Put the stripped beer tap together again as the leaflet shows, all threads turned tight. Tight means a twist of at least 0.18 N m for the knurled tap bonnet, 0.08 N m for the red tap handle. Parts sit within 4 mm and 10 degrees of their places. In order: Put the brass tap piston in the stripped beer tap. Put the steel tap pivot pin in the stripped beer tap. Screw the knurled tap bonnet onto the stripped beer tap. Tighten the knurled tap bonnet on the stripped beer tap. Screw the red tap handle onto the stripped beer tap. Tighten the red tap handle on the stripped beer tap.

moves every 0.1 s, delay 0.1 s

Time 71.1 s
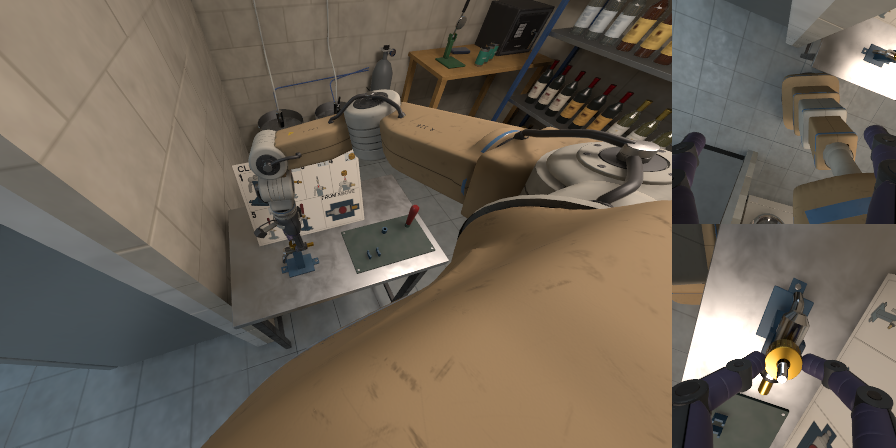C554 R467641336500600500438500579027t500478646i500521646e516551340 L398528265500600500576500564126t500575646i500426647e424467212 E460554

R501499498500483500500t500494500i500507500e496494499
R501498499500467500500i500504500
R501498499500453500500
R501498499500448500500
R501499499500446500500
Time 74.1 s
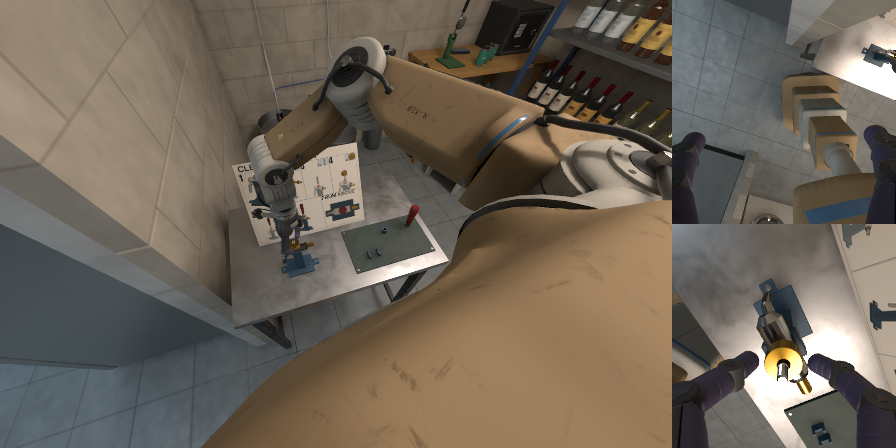C554 R467641336500600500519500598040t500471646i500527647e509535338 L398528264500600500576500564126t500575646i500426647e424467212 E460554

hold
Rt500504501i500494500
hold
Rt500505500i500494499
R501499499500501500500t500506500i500494500
Rt500506500i500494500
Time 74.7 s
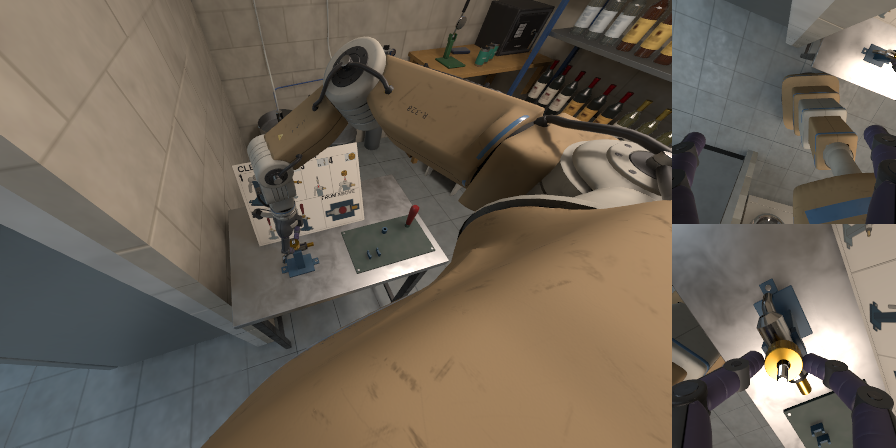C554 R467641336500600500520500598029t500476646i500522647e509535338 L398528264500600500576500564126t500575646i500426647e424468212 E460554

R501499499500501500500t500501500i500499500
Rt500509496i500485494
R501499499500504500500t500519492i500472487
R501499499500521500500t500526488i500463480
R501499499500539500500i500465481
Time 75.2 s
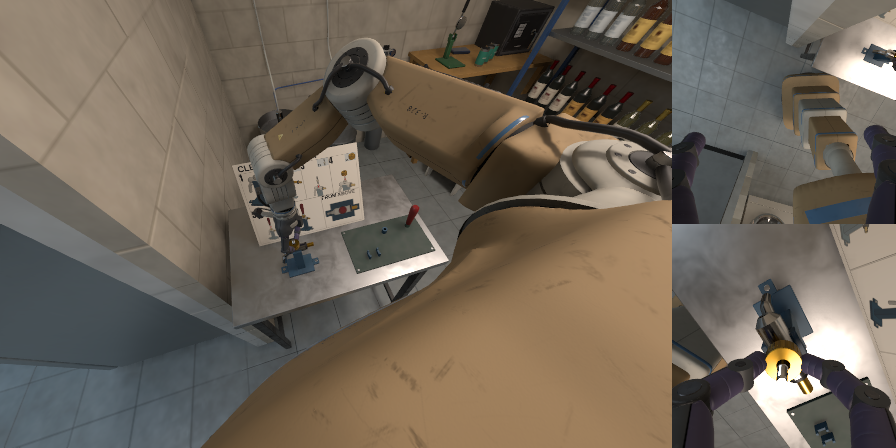C554 R467641336500600500527500596023t500479646i500519646e509535338 L398528264500600500576500564126t500575646i500426647e424468212 E460554

R501499499500548500500i500464481
R501499499501548500500
R501499499501549500500
R501499499500549500500
R501499499500550500500
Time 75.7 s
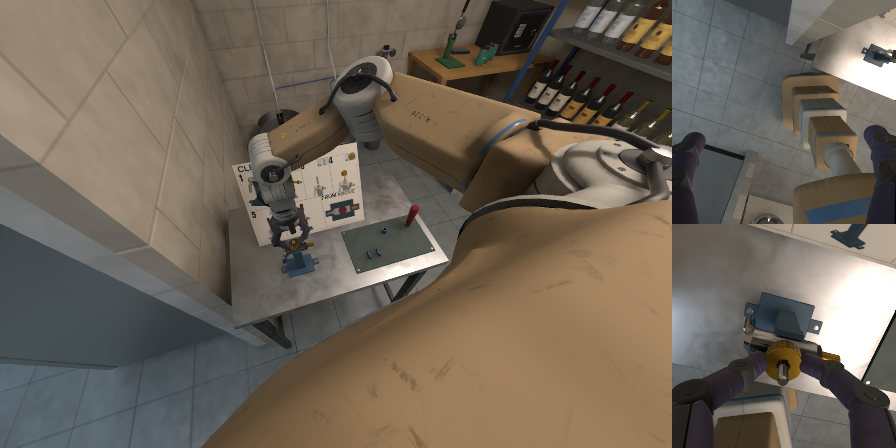C554 R467641336500600500592500540022t500480645i500519646e512541339 L398528264500600500576500564126t500575646i500426647e424468212 E460554

R501499499500549500500
R501499499500548500500
R501499499500548500500
R501499499500549500500
R501499499500548500500
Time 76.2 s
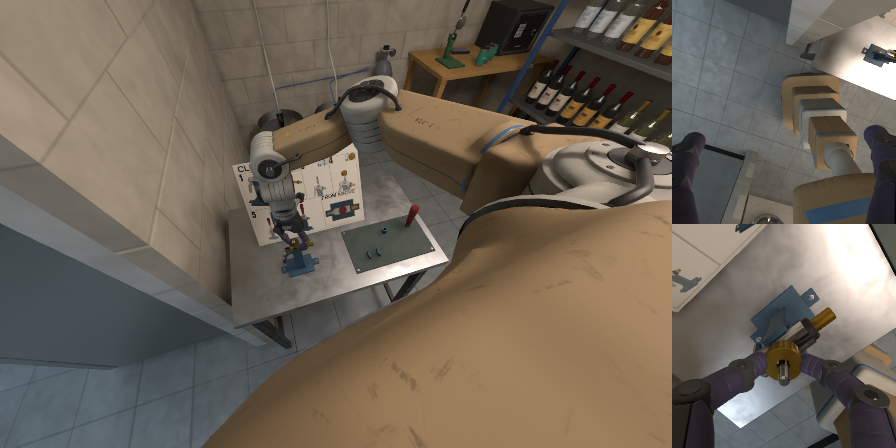C554 R467641336500600500587500451022t500480645i500519646e514547340 L398528265500600500576500564126t500575646i500426647e424468212 E460554

R501499499500549500500
R501499499500549500500e499502499
R501499499500548500500
R501499500500546500500e498500499
R501499500500534500500
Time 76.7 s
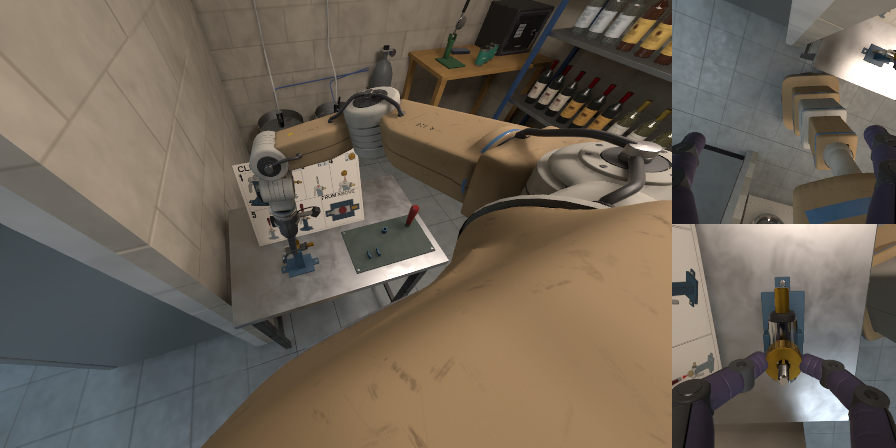C554 R467642336500600500514500401022t500480645i500519646e516550340 L398528265500600500576500564126t500575646i500426647e424468212 E460554

R501499499501521500500
R501499499500514500500
R501499500500513500500e497499499
R501499500500514500500
R501499499500514500500
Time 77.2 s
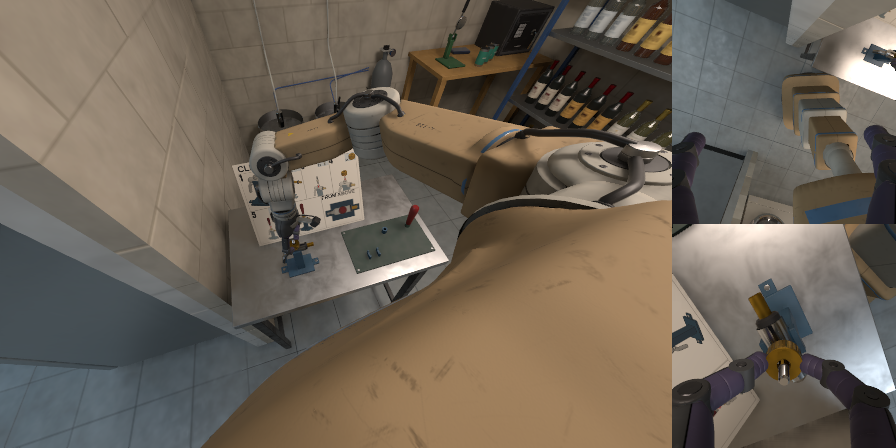C554 R467641336500600500477500403022t500480645i500519646e516550340 L398528265500600500576500564126t500575646i500426647e424467212 E460554

R501499499500514500500e498499499
R501499500500514500500
R501498499500514500500
R502499499500514500500e497500499
R501499499500513500500
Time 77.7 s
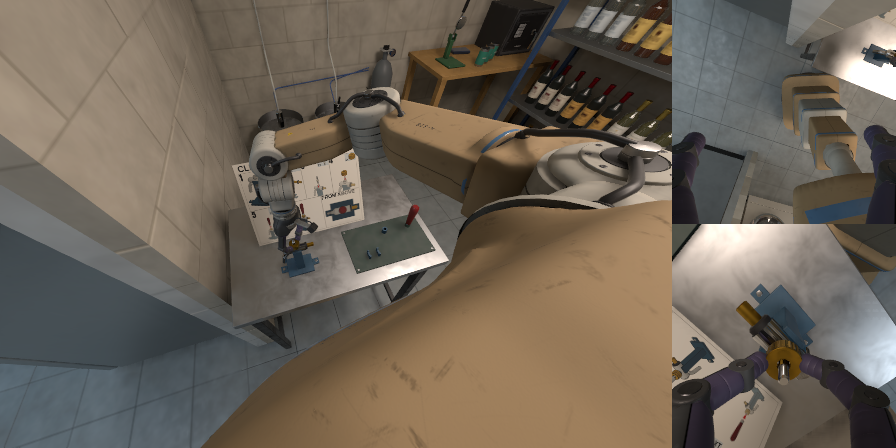C554 R467641336500600500452500412022t500480645i500519646e516550340 L398528265500600500576500564126t500575646i500426647e424468212 E460554

R501498499501514500500
R502499499501514500500e498499499
R501499500500514500500
R501498500500514500500
R502498499500514500500e499499500
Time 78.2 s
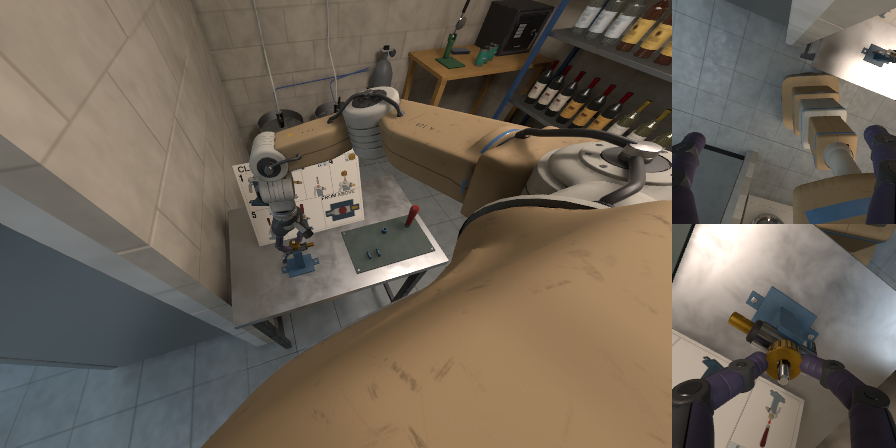C554 R467642336500600500431500427022t500480645i500519646e515550340 L398528264500600500576500564126t500575646i500426647e423468212 E460554

R502499499500510500500
R501499500500507500500
R501498499500505500500
R502498499500505500500
R502499499500505500500
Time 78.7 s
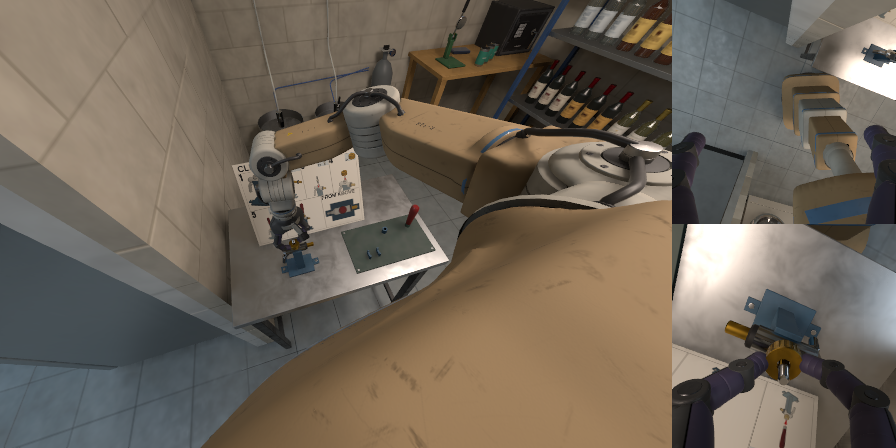C554 R467641336500600500421500438022t500480645i500519646e516550340 L398528264500600500576500564126t500575646i500426647e424467212 E460554

R501499499500505500500
R501498499500499500500
hold
hold
hold
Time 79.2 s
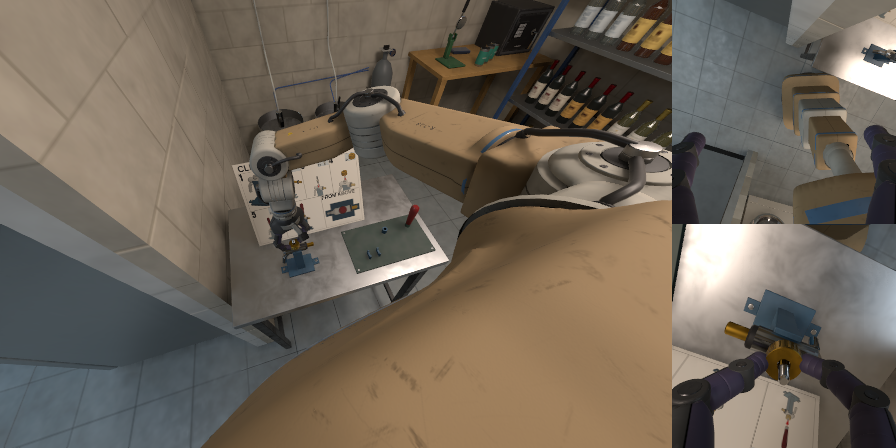C554 R467641336500600500421500439023t500480645i500519646e516550340 L398528264500600500576500564126t500575646i500426647e424467212 E460554

hold
Rt500515494i500477490
Rt500503499i500496499
Rt500498500i500502500
Rt500496500i500503500
Rt500492500i500508500
Rt500490500i500511500
Rt500493500i500509500
Rt500497500i500504500
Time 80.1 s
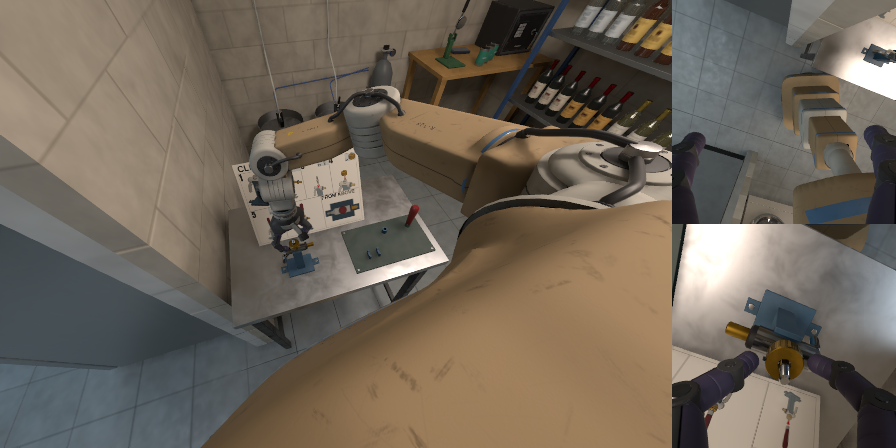C554 R467641336500600500420500440043t500470646i500529647e516550340 L398528264500600500576500564126t500575646i500426647e424467212 E460554

hold
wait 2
R502491497500496500500e498491501
R504482496500491500500e500483504
R506475496500487500500e504477506
R510473497500484500500e506474507
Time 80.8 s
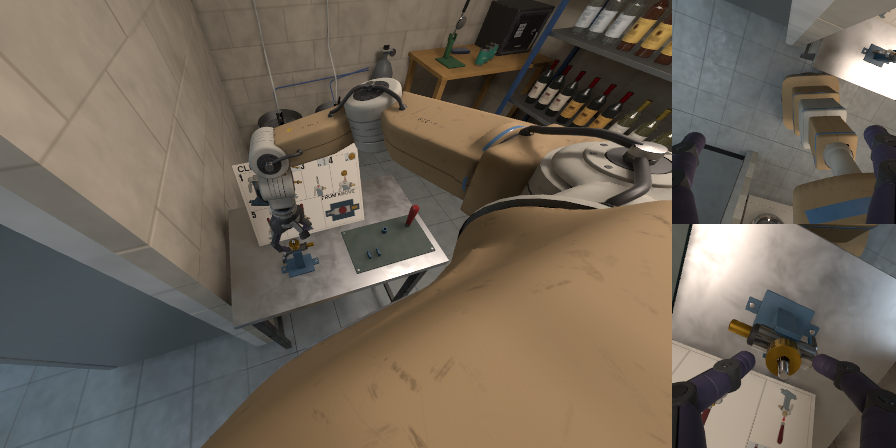C554 R468638335500600500424500435047t500468646i500531647e516546341 L398528264500600500576500564126t500575646i500426647e424467212 E460554

R518480502500483500500e513478509
R527490507500482500500
R532497511500481499500
R535500514500481499500
R536501515500482500500
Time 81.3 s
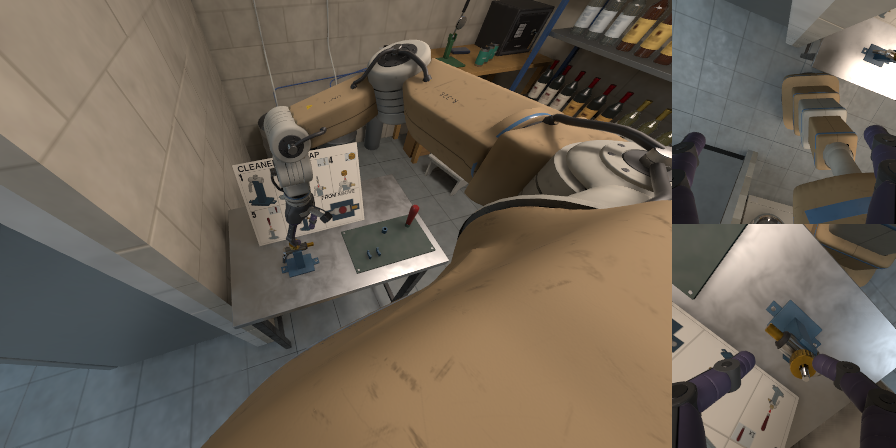C554 R478630338499600500449500414047t500468646i500531647e526537347 L398528264500600500576500564126t500575646i500426647e424468212 E460554

R535501514500482500500
R535501513500482499500
R534501513500482499500
R535502513500482500500
R535502514500482500500
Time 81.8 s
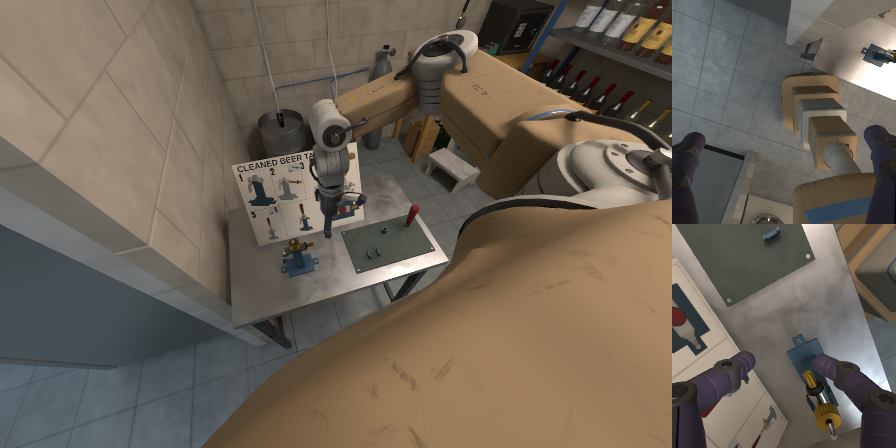C554 R497631346500600500482500402047t500468646i500531647e544535351 L398528264500600500576500564126t500575646i500426647e424468212 E460554

R534501514500482500500
R535501514500481500500
R535501513501481499500
R534501513501482499500
R534501513500482500500
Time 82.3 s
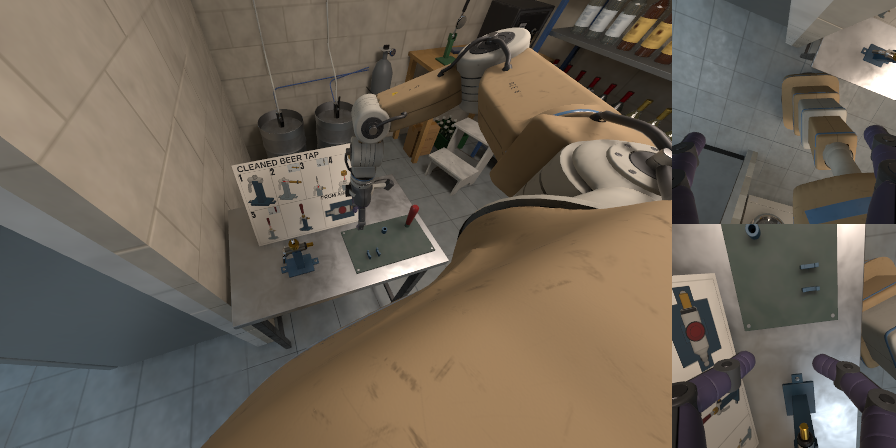C554 R516633354500600500517500401047t500468646i500531647e562535350 L398528265500600500576500564126t500575646i500426647e423468212 E460554

R534501514500481500500
R534501513501481500500
R534501513501482500500
R534501513501482500500
R534501513500482499500
